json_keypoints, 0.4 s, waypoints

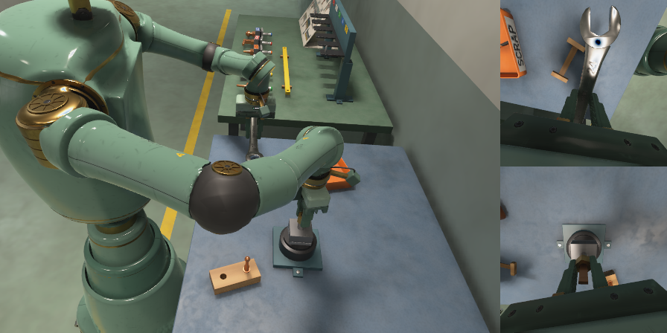R 503 -220 125, 0 1 -100, 9 -100 -1, 23. L 424 116 122, 0 1 -100, -99 10 1, 23. Base. Camera 296 -739 740, 11 75 -65, 99 -10 5
{"right": {"points": [503.1, -220.6, 245.0, 501.5, -198.2, 125.2, 505.3, -241.1, 124.9]}, "left": {"points": [424.2, 115.5, 241.9, 402.2, 118.4, 122.0, 445.0, 113.9, 121.8]}, "base": [0.0, 0.0, 0.000]}

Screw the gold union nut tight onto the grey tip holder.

{"right": {"points": [502.4, -221.0, 239.0, 506.6, -210.0, 119.1, 499.9, -229.3, 118.9]}, "left": {"points": [423.9, 115.6, 242.8, 413.3, 117.2, 122.9, 433.6, 115.1, 122.8]}, "base": [0.1, -0.1, 0.000]}
